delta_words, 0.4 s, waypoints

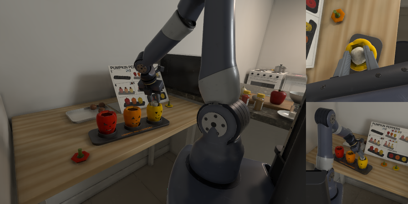R 21 244 726, 24 85 48, 90 0 -44, 31. Base. Camera 1237, 2 33 94, 100 -5 0

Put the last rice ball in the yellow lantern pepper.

R right 2 down 14 away 1 close 4 B500500500
